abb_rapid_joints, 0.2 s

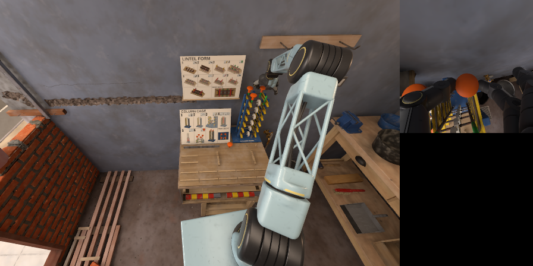R joints 32 47 11 73 -11 24 93, 940 -420 463, 54 -22 -81, -37 -93 1, 36, tips 0 -30 175, 30 95 176, 0 30 177, -30 94 176. Torso joints 729. Base. Camera 16 191 1079, 67 -11 -74, -16 -99 0
MoveAbsJ [32.3,47.3,10.6,73.2,-11.3,24.5,92.6], vmax, fine, tool0;
g_MoveTo 35.8;
Set_thumb [0.0,-29.5,174.6];
Set_index [30.3,94.6,176.1];
Set_middle [0.0,29.6,177.0];
Set_ring [-30.3,94.0,175.9];
Set_torso [728.9];
Set_base [0.0,0.0,0.0];

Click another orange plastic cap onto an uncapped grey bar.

MoveAbsJ [32.3,47.2,10.6,72.9,-11.1,25.5,92.4], vmax, fine, tool0;
g_MoveTo 21.0;
Set_thumb [0.0,1.3,161.8];
Set_index [30.3,94.0,176.3];
Set_middle [0.0,-18.8,152.3];
Set_ring [-30.3,94.1,175.8];
Set_torso [727.9];
